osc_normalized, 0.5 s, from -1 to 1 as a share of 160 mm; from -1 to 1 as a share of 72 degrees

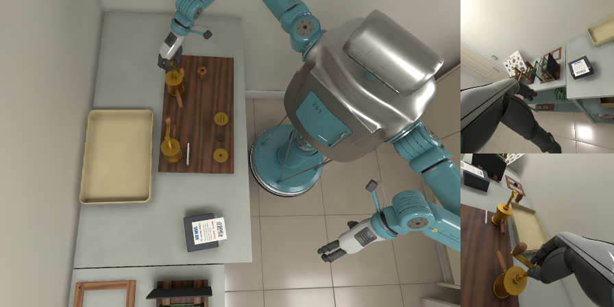R 419 -503 210, 0 0 -100, 100 5 0, 8, tips 15 38 125, 21 58 125, 4 63 125. L 441 279 337, 0 0 -100, -100 0 0, 96, tips 15 12 123, 21 -106 124, 4 -106 125. Base. Camera 725 49 1142, -25 -17 -95, -76 65 9

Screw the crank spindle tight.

[0.016, 0.001, -0.018, 0.005, 0.002, -0.280, 1.00, 0.006, 0.037, -0.019, -0.002, -0.026, -0.012, -0.002, -0.013, -0.012, 0.000, 0.000, 0.000, 0.000, 0.000, 0.000, -1.00, 0.000, 0.000, 0.000, 0.000, 0.000, 0.000, 0.000, 0.000, 0.000, 0.000, 0.000, 0.000]
